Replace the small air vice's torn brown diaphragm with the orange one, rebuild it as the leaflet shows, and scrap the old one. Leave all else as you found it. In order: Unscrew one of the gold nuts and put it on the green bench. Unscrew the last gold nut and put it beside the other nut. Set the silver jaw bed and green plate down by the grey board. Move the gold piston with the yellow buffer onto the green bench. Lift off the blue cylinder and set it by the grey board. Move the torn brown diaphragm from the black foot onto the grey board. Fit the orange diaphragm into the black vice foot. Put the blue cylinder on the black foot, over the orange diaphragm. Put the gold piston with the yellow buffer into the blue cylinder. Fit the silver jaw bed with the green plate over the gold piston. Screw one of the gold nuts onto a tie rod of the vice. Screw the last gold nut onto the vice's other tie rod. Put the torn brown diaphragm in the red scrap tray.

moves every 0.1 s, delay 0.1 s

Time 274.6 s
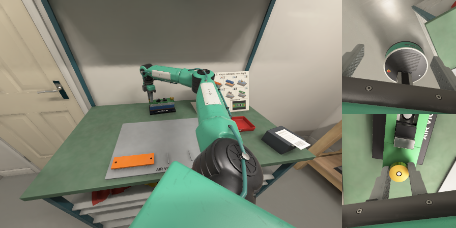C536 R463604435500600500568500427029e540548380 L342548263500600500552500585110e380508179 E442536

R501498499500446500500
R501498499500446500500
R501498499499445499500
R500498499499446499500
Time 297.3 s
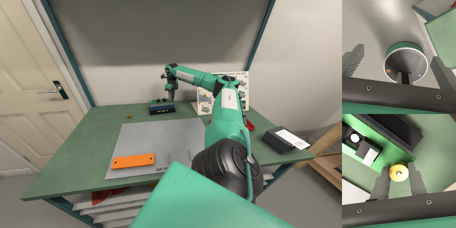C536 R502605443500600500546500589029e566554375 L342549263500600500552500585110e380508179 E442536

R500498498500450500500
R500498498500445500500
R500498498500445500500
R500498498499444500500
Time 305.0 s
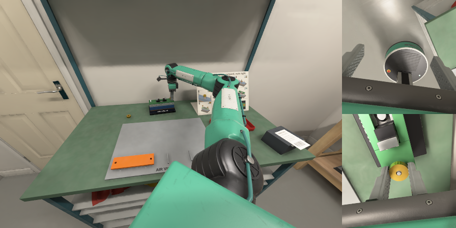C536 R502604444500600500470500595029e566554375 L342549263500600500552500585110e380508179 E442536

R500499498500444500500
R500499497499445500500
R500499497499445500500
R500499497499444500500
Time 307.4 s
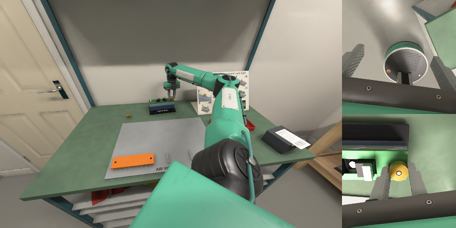C536 R502603443500600500588500547029e566553374 L342548263500600500552500585110e380508179 E442536

hold
hold
R500499498500500500510
R500499498500500500508
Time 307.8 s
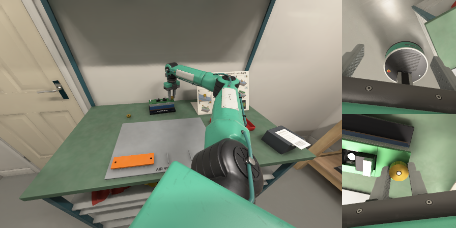C536 R502603443500600500582500557039e566553375 L342548263500600500552500585110e380508179 E442536

hold
R501498499
R501498499500504500500
R500498499500523500500
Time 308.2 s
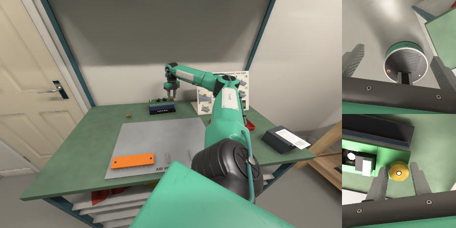C536 R502603443500600500584500555037e566553375 L342548263500600500552500585110e380508179 E442536

R500498499500543500500
R500499498500552500500
R501499498501553500500
R501498498501553500500e498497501
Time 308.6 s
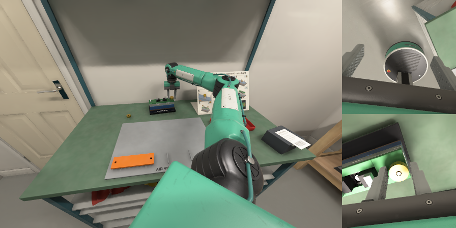C536 R502603443500600500599500487037e566554375 L342548263500600500552500585110e380508179 E442536

R500498499500553500500
R500498499500553500500
R500499498500553500500
R500499498501553500500
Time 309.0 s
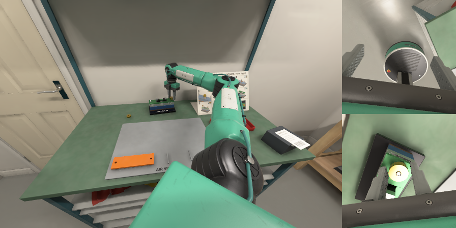C536 R502604443500600500559500419037e566554375 L342549263500600500552500585110e380508179 E442536

R501499499501554500500e497497501
R501498499501553500500
R500497498500553500500
R500499498500553500500
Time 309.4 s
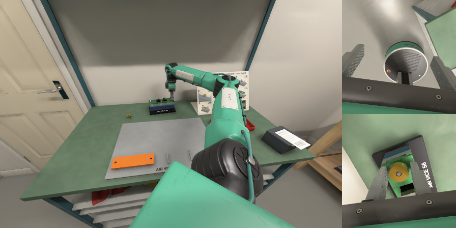C536 R502604443500600500482500402037e566553375 L342548263500600500552500585110e380508179 E442536

R500499499501553500500
R501498499501553500500
R501499498500553500500e497497501
R501499498500553500500
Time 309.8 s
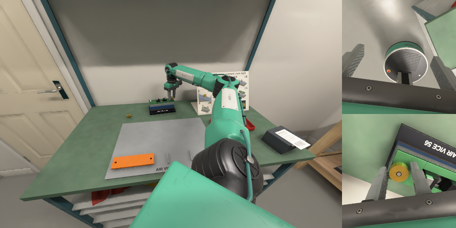C536 R502604443500600500417500445037e566554375 L342548263500600500552500585110e380508179 E442536

R500498499501553500500
R500498499501553500500
R500499498500553500500
R500499498500553500500e497496500
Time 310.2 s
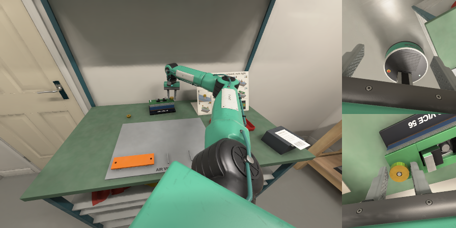C536 R502604443500600500402500521037e566554375 L342549263500600500552500585110e380508179 E442536

R501498499501553500500
R500497499501554500500
R501499498500553500500
R500499498500553500500
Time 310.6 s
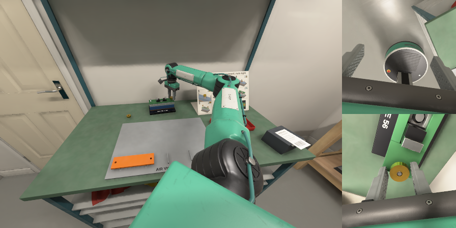C536 R502604443500600500440500580037e566553375 L342548263500600500552500585110e380508179 E442536

R500499499500553500500
R500498499500554500500e496496501
R501498498500549500500
R501498498500531500500
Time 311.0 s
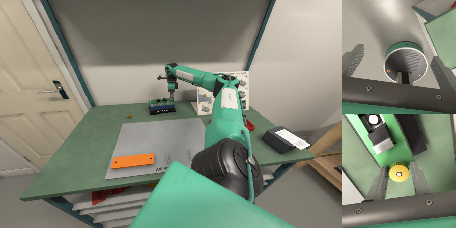C536 R502604443500600500523500597037e566553375 L342548263500600500552500585110e380508179 E442536

hold
hold
R500498499500500500463
hold
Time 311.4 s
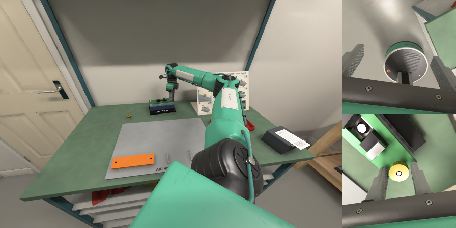C536 R502604443500600500533500594035e566553375 L342548263500600500552500585110e380508179 E442536

hold
hold
R500498498501496500500
R500498498500477500500
R500498498500457500500
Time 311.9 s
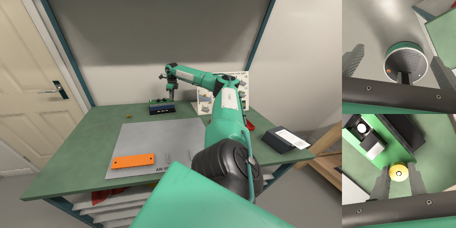C536 R502604444500600500531500595029e566553374 L342548263500600500552500585110e380508179 E442536

R500498498500449500500
R500498498500447500500e498497500
R500498498500447500500
R500498497500447500500
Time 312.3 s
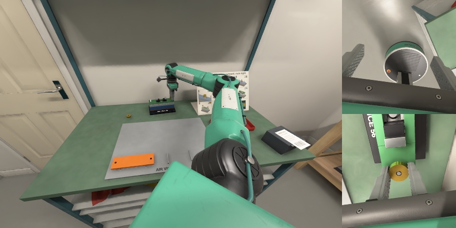C536 R502604444500600500452500588029e566553374 L342549263500600500552500585110e380508178 E442536

R500498497500447500500
R500498497499447500500
R500498497499446500500
R500498497499446500500e497498500
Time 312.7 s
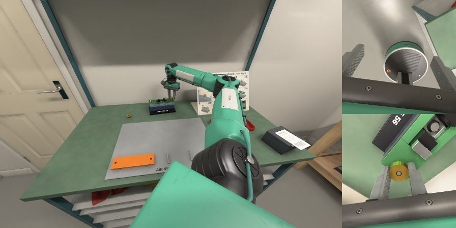C536 R502604444500600501404500527029e566554374 L342549263500600500552500585110e380508178 E442536

R501498497499447500500
R501498497499447500500
R501498497499447500500
R501498497500446500500e497497501
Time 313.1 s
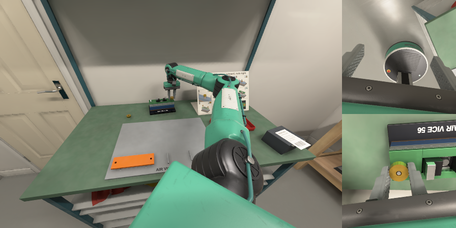C536 R502604444500600500414500449029e566554374 L342548263500600500552500585110e380508178 E442536

R501498497500447499500
R501498497499447499500
R501498497499447499500
R502498497500446500500
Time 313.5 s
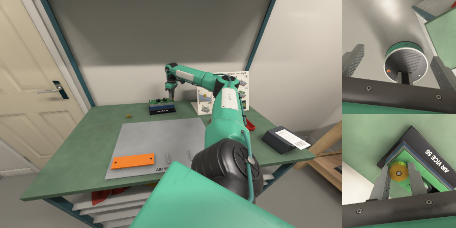C536 R502604444500600500468500405029e566553374 L342548263500600500552500585110e380508178 E442536

R502498498499447500500
R502498498499447500500e496496501
R501497498500447500500
R501497498500446499500
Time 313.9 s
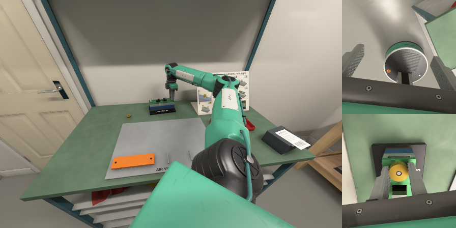C536 R502604444499600501555501416029e566553375 L342549263500600500552500585110e380508179 E442536

R501496498499447499500
R501496498499447500500
R501496498500447500500
R501495499500446500500e496497501
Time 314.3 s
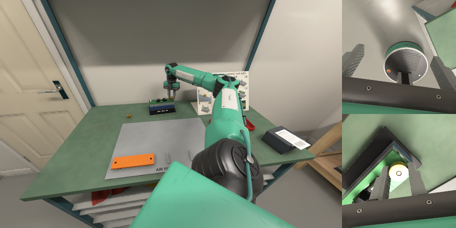C536 R502604443500600500596500471029e566554374 L342549263500600500552500585110e380508178 E442536

R501495498500447500500e496494501
R500497498500451500500
R500498499500469499500
R501499499500489499500
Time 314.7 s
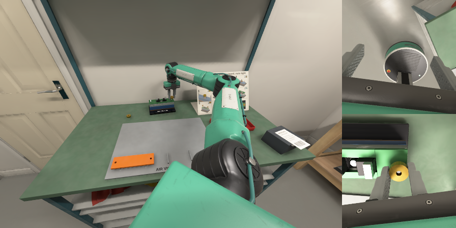C536 R502603443500600500585500552029e566553375 L342548263500600500552500585110e380508179 E442536

R501498498500498500500
R501498498
hold
R500497499500501500500
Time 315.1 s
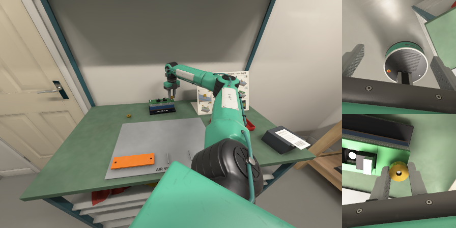C536 R502603443500600500583500556029e566553375 L342548263500600500552500585110e380508179 E442536

R500487498500505500500
R498476498500509500500
R488471495501512500500
R475473492501515500500
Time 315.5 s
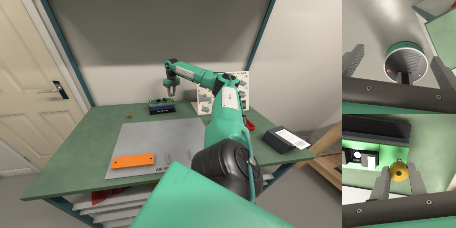C536 R501596443500600500588500548029e565552375 L342548263500600500552500585110e380508179 E442536

R461483489500515500500
R451494486500513500500
R448499485500512500500
R448498485500513500500
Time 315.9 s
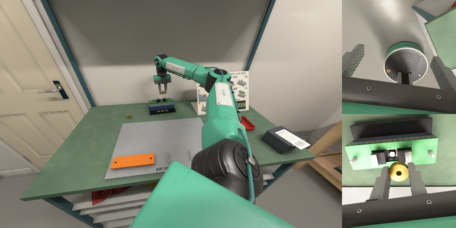C536 R483591439500600500596500528029e555547377 L342548263500600500552500585110e380508179 E442536

R448498485500513501500e461487504
R447498485501512501500
R448498485501512500500
R450502485500513500500
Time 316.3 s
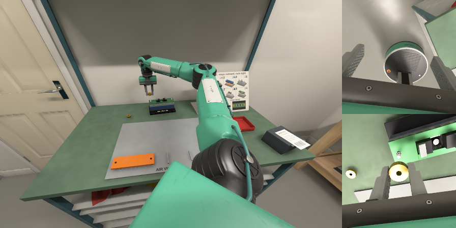C536 R458591432500600500600499507029e535541379 L342548263500600500552500585110e380508179 E442536

R454511487500515501500
R462520489501516501500
R475529492501516500500
R488536495500515500500
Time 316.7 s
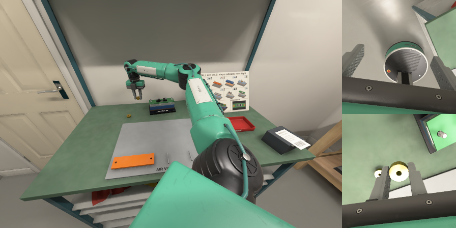C536 R442598428500600500599500486029e523542379 L342548263500600500552500585110e380508179 E442536

R496539497500514501500e492513501
R500538499501512501500e495512501
R501532499501510500500
R501526498500509500500
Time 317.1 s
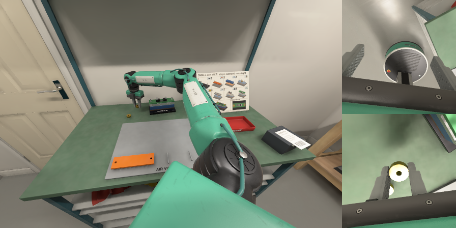C536 R440616427500600500594500465029e519548380 L342548263500600500552500585110e380508179 E442536

R500514498
hold
R501498499
hold
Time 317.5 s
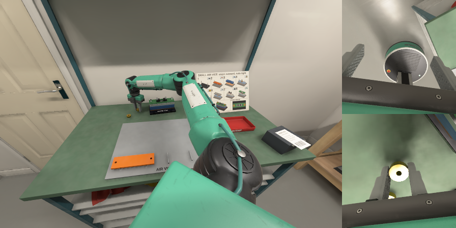C536 R439620427500600500592500461029e519550380 L342548263500600500552500585110e380508179 E442536

R501498498500501500500
hold
R500502499
R500508499
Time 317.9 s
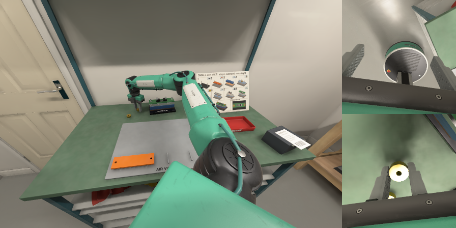C536 R440621427500600500592500460029e519550380 L342548263500600500552500585110e380508179 E442536

R500511498
R501509499
R501505499500500500511
hold
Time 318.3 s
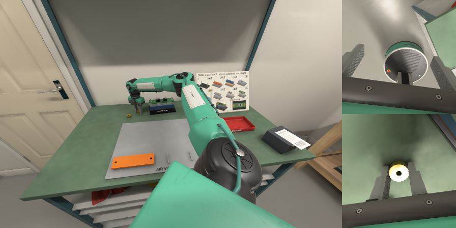C536 R440625427500600500592500460029e519551380 L342548263500600500552500585110e380508179 E442536

R500500498
hold
R500492499501502500500
R500480499501506500500
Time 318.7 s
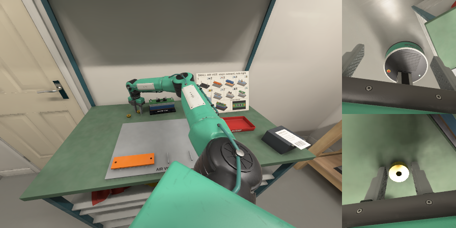C536 R439625427500600500591500459040e518551380 L342548263500600500552500585110e380508179 E442536

R501468498500511500500
R501459498500514500500
R501455499500515500500e497482497
R502454499500516500500e496481497
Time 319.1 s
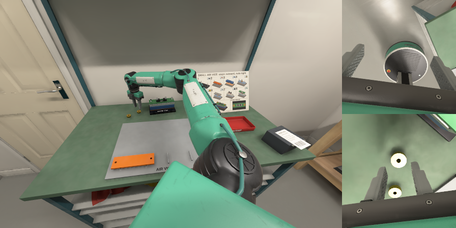C536 R440609427500600500582500442040e520545379 L342548263500600500552500585110e380508179 E442536

R508456500500518500505e502483497
R518459503500520500500
R531468507500520500508
R542481510500519500500
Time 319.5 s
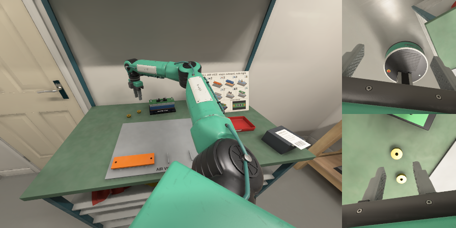C536 R447592429500600500562500421052e527539379 L342548263501600500552500585110e380508179 E442536

R549491512500518500509
R551496513500516500500
R551498513500516499508
R551499512500516499500
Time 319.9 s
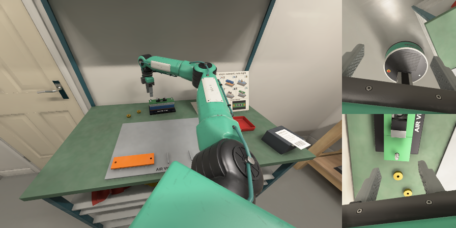C536 R469590435500600500539500408069e543541379 L342548263500600500552500585110e380508179 E442536

R543502510500514500500
R530507506500511500500
R516508502500508499500
Re499498500
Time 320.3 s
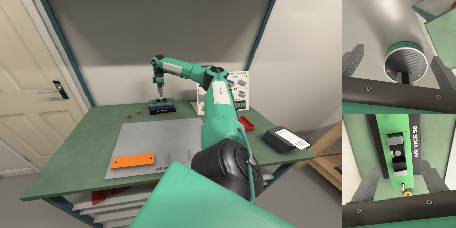C536 R482593439500600500523500403069e552545378 L342548263500600500552500585110e380508179 E442536

R501500499501501500503
hold
hold
hold
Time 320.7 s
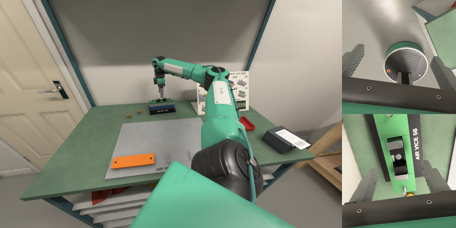C536 R483593439500600500522500402072e553545377 L342548263500600500552500585110e380508179 E442536

R500498499
hold
hold
hold
R501507498
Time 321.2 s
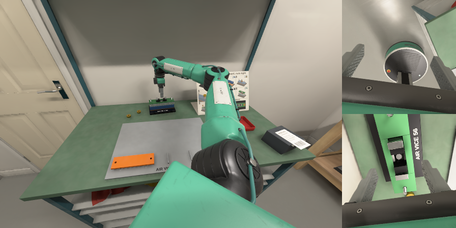C536 R483593439500600500522500402072e553544377 L342548263500600500552500585110e380508179 E442536

R501516499
R501524499
R500527499
R500524498
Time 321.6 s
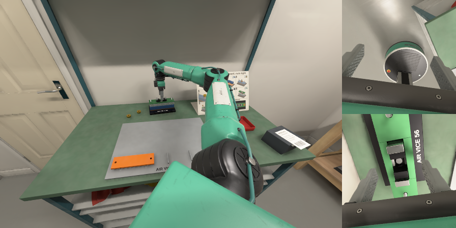C536 R483602439500600500522500402072e554547378 L342548263500600500552500585110e380508179 E442536

R500519498
R501514498
R501510499
R501505499
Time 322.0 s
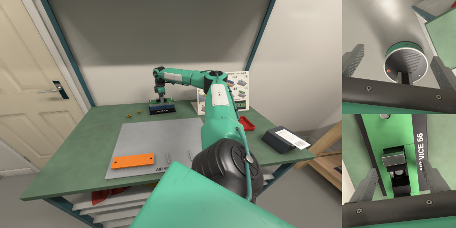C536 R483610439500600500522500402072e554549378 L342548263500600500552500585110e380508179 E442536

hold
R500498498500500500500
R500498498500500500460
R500498498500500500460
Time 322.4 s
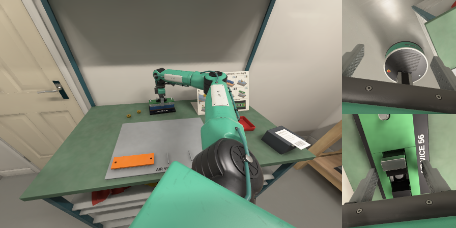C536 R483611439500600500522500402071e554550378 L342548263500600500552500585110e380508179 E442536

R500499499500500500460
R501499499500500500490
R501492499500500500490
R500481499500500500490
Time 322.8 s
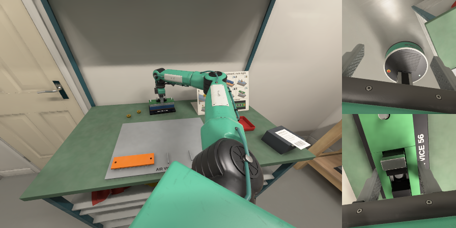C536 R483611439500600500522500402056e554550378 L342548263500600500552500585110e380508179 E442536

R499468498e495489500
R500460497
R499458494
R497457487
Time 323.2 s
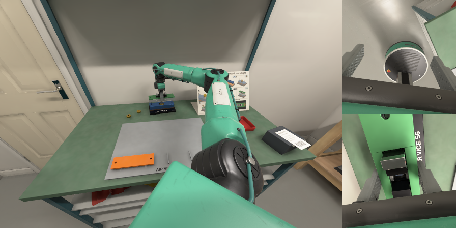C536 R483598439500600500522500402056e554546377 L342548263500600500552500585110e380508178 E442536

R495466474
R493481458
R492492447
R491495444e515504496
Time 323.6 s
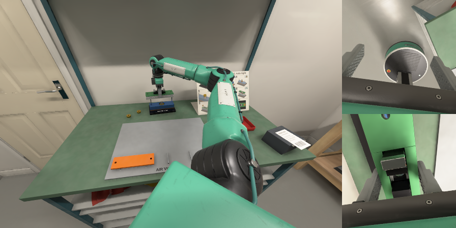C536 R481590426500600501522500402056e558546376 L342548263501600500552500585110e380508178 E442536

R491495443e510501497
R491495443e507503498
R491500444e504504499
R492508448e504502499
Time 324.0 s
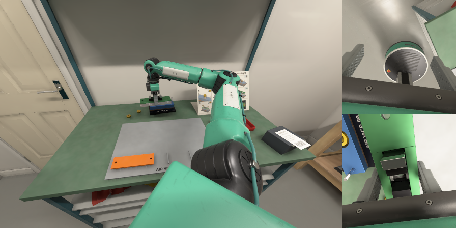C536 R477590402500600501522501402056e564548374 L342548263501600500552500585110e380508178 E442536

R493518458e501502500
R495528471e499504501
R498535483e499506501
R500537492e499506501
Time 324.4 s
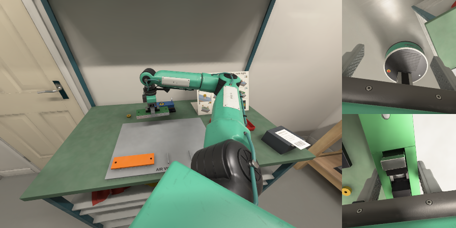C536 R474603386500600500522500402056e566551374 L342548263500600500552500585110e380508179 E442536

R501534497500501500500e499504501
R501529498e496504502
R501518498
R501505498
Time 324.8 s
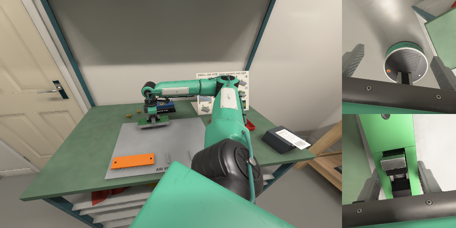C536 R474618386501600500521500402056e566553374 L342548263500600500552500585110e380508178 E442536

hold
hold
R500502499
R500507499
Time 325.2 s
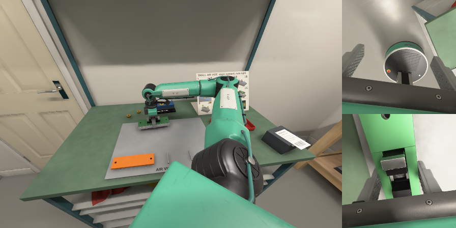C536 R474619386500600500521500402056e566554375 L342548263500600500552500585110e380508179 E442536

R501508498
R500507498500500501514
hold
R501499499
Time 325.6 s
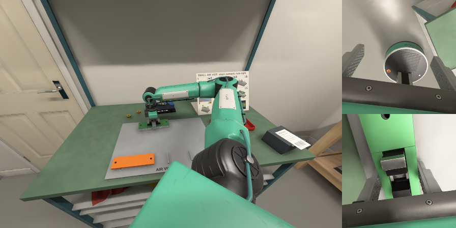C536 R474623386500600500521500402056e565554375 L342548263500600500552500585110e380508179 E442536

hold
hold
hold
R500497498
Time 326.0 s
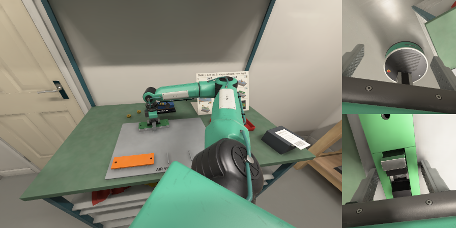C536 R474623386500600500521500402070e566554375 L342548263500600500552500585110e380508179 E442536

R500487498
R500475499
R501465499
R501459501500500499497
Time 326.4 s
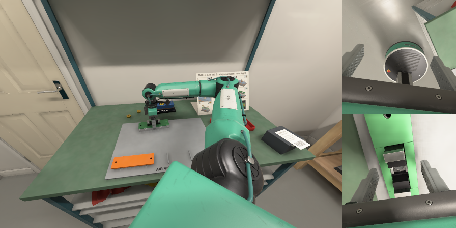C536 R474613386499600500521500402070e567554374 L342548263500600500552500585110e380508179 E442536

R502458509
R503462519500500500492
R506474533500500500500
R508486544501500500493e492492502
